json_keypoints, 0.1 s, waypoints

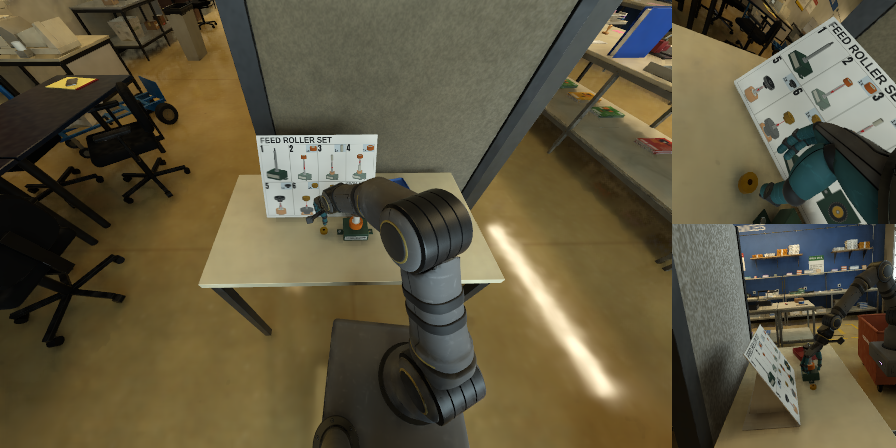R 498 263 914, 0 0 -100, 88 47 0, 43, tips 13 12 105, 20 67 105, 5 68 105. Base. Camera 14 167 1510, 61 6 -79, 10 -100 0
{"arm": {"points": [498.1, 263.0, 1034.4, 470.2, 248.1, 914.5, 525.5, 277.3, 914.3], "thumb": [12.6, 12.3, 104.6], "index": [19.6, 66.7, 105.1], "middle": [5.3, 68.1, 105.0]}, "base": [0.0, 0.0, 0.000]}

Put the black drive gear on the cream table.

{"arm": {"points": [498.2, 261.2, 1078.6, 468.1, 246.4, 958.7, 527.7, 275.0, 958.5], "thumb": [12.3, 8.5, 104.5], "index": [19.6, 70.3, 105.0], "middle": [5.3, 71.8, 105.1]}, "base": [0.1, 0.1, 0.000]}
